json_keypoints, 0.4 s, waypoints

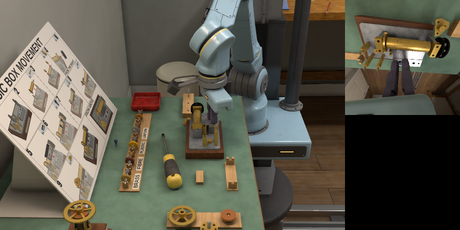R 513 -139 67, 0 1 -100, -95 -32 0, 8. Base. Camera 1441 -172 641, -85 -6 -52, -5 100 -4
{"arm": {"points": [513.8, -139.4, 186.8, 526.4, -134.3, 66.7, 500.2, -143.1, 66.8]}, "base": [0.0, 0.0, 0.000]}

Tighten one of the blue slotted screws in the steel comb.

{"arm": {"points": [513.3, -135.3, 186.7, 522.3, -139.7, 66.7, 504.7, -130.2, 66.7]}}
